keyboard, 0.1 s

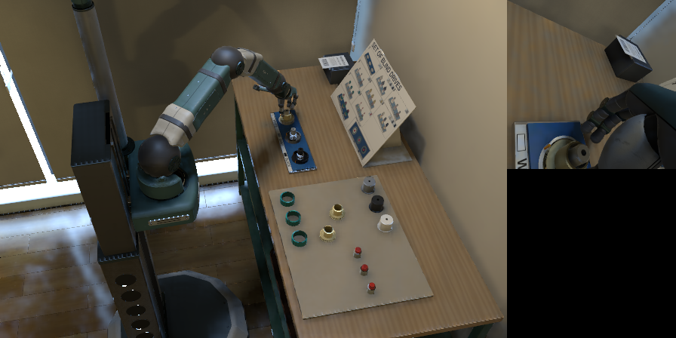R 114 1365 1628, 0 100 0, 56 0 83, 43, tips 15 17 125, 24 75 126, 7 74 125. Base. Camera 1434, -1 72 69, 100 1 0

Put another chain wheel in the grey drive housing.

> d4 r9 s14 e1 z4
